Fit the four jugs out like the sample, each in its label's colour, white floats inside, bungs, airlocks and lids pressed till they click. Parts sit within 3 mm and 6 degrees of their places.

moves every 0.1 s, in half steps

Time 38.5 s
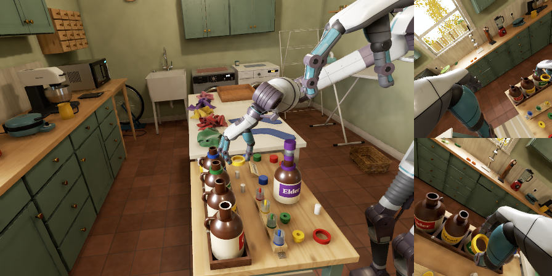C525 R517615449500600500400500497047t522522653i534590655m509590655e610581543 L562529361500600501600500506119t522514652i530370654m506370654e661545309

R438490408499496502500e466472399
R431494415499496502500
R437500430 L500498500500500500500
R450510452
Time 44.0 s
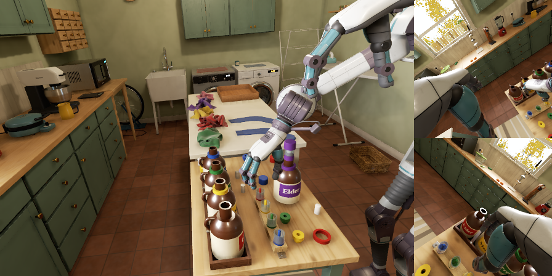C525 R538618416497600499408497461071t521512653i534604655m509604654e610585532 L562529361500600501600500506119t522514652i530370654m506370654e661545309

R602546470499468496500e523532521
R600550471500468498500
R598552471500470498500
R595558474501470498500
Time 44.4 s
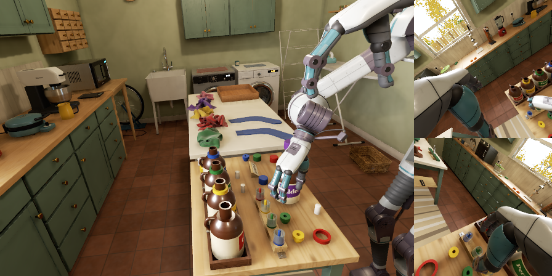C525 R561629409498600499420498440071t521512653i534604655m509604654e616593536 L562529361500600501600500506119t522514652i530370654m506370654e661545309

R591564475500472498500
R585572476500474498500e525530509
R577578478500474498500
R564582483500476498500 L500500500
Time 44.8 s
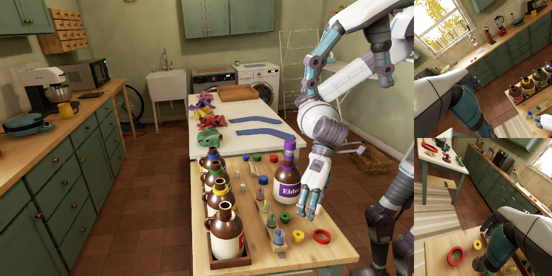C525 R577644404499600500433499426071t521512653i534604655m509604654e621599537 L562529361500600501600500506119t522514652i530370654m506370654e661545309

R552586486500480498500
R533572490500486498500
R517552494500492498500
R504530499500496500500
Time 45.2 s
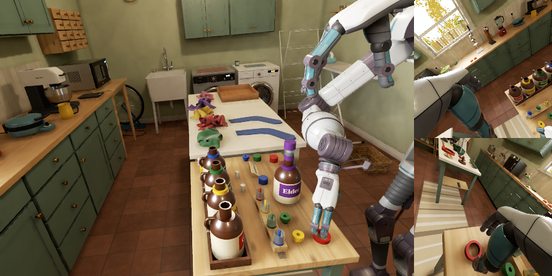C525 R583656403500600499439499421071t521513653i534604655m509604654e624603536 L562529361500600501600500506119t522514652i530370654m506370654e661545309

R502518501
R500508500500498500500
R500504500
hold
